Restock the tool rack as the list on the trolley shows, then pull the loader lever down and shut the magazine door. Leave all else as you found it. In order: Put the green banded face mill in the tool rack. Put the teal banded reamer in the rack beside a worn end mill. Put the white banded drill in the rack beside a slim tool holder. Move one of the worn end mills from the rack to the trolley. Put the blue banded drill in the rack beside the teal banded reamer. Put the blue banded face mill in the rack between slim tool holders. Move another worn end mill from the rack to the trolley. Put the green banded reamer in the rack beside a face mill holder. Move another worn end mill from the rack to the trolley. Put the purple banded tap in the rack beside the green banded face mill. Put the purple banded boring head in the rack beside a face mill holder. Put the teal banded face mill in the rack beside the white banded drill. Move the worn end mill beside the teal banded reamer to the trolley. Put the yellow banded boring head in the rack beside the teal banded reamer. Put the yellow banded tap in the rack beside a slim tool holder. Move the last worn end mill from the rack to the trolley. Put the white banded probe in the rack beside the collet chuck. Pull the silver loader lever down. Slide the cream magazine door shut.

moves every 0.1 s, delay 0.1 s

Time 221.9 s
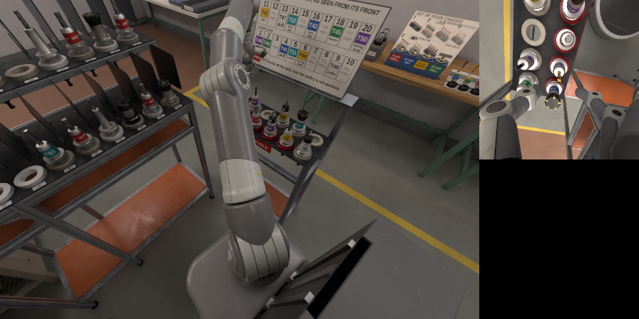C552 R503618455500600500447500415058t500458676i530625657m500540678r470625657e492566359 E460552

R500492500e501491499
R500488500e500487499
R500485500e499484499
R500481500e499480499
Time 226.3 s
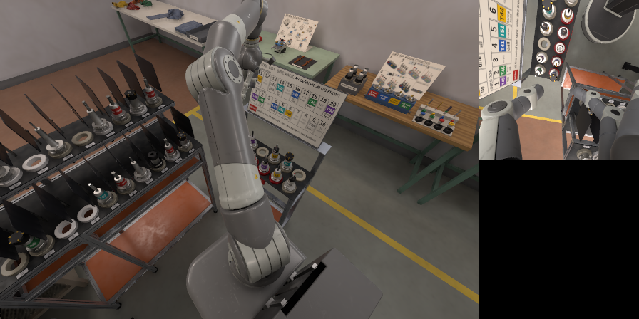C552 R512621444499600501448500414052t500461676i530625657m500536678r470623658e487557350 E460552

R532509459499499499500t500504499i500499501m500494499r500499501
R535510455499498499500t500502500i500502498m500500501r500501500
R538511452t500504499i500501499m500493499r500499501
R539512450499499500500t500502501i500502498m500500501r500501499
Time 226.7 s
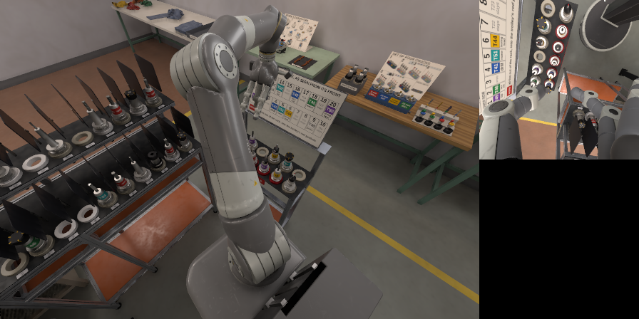C552 R526626426500600501450501413045t500464675i530623659m500532677r470624657e484547338 E460552

R539512449499499500500t500503500i500502498m500495499r500499501
R540512450500498499500t500509499i500499501m500487497r500497503
R540512450t500501500i500503497m500498500r500502498
R539512449499499500500t500507498i500500499m500491498r500499500
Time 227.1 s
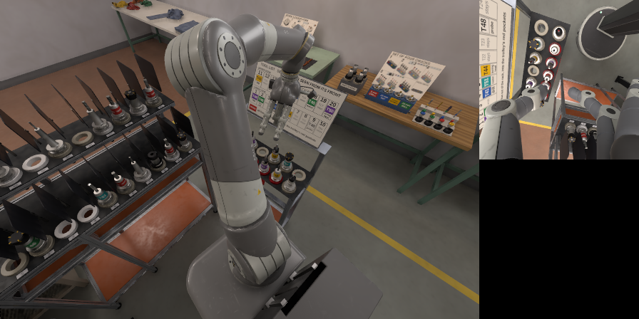C552 R544632403500600501453501412031t500469675i530621660m500523676r470622660e487538326 E460552

R539512449499499500500t500500501i500504497m500506502r500503497
R540512450499498499500t500503500i500502498m500496500r500500499
R540512450t500500501i500505495m500504502r500503498e519489484
R540512450499499499500t500503499i500503497m500495499r500500501
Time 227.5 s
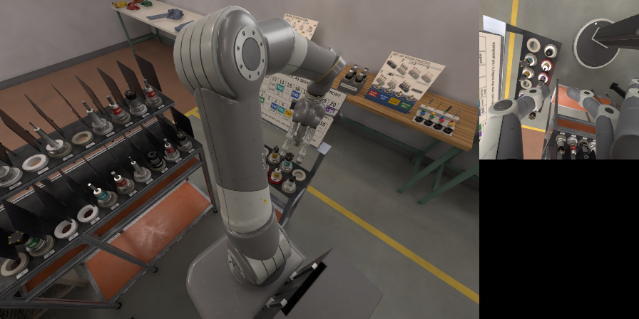C552 R561637381500600501455500411028t500471675i530621661m500523677r470623658e494532318 E460552

R540512450500499500500t500510497i500500499m500485495r500495504
R539512451500499500500t500503501i500505495m500500501r500499500
R536511454499499499500t500498501m500503502r500502498
R532509460499499499500t500501501i500505496m500499501r500501500
